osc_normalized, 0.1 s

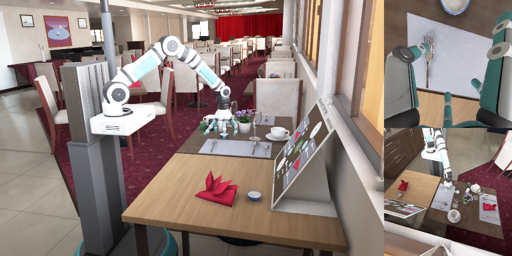R 516 390 79, 0 1 -100, 78 -62 0, 117, tips 0 -70 147, 113 -37 129, 38 52 147, -39 53 147, -111 -36 131. Base. Camera 845 -1311 659, -28 91 -30, 96 28 -4

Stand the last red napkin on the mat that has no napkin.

[0.023, -0.141, 0.030, 0.000, 0.002, -0.055, -0.28, 0.000, 0.017, 0.000, 0.000, 0.000, 0.000, 0.000, 0.000, 0.000, 0.000, 0.000, 0.000, 0.000, 0.000, 0.000, 0.000, 0.000, 0.000]
